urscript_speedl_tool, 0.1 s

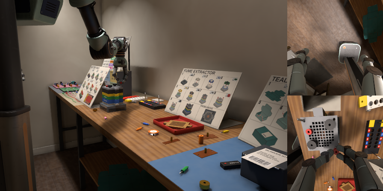R -145 160 1399, 0 100 0, 85 0 53, 5, tips 0 -11 145, 12 11 147, -12 10 147. L -758 129 1278, 0 100 0, 99 0 -14, 126, tips 0 75 145, 12 -74 147, -12 -74 147. Base. Camera 350, 0 18 98, 100 0 0

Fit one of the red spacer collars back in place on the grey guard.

speedl(in_tool([0.001, 0.000, 0.022, 0.00, 0.00, 0.00]), a=5) # right
rq_move(255) # right
set_thumb([0.000, 0.000, 0.000]) # right
set_index([0.000, 0.000, 0.000]) # right
set_middle([0.000, 0.000, 0.000]) # right
speedl(in_tool([0.000, 0.000, 0.000, 0.00, 0.00, 0.00]), a=5) # left
rq_move(0) # left
set_thumb([0.000, 0.000, 0.000]) # left
set_index([0.000, 0.000, 0.000]) # left
set_middle([0.000, 0.000, 0.000]) # left
set_base([0.000, 0.000, 0.00])
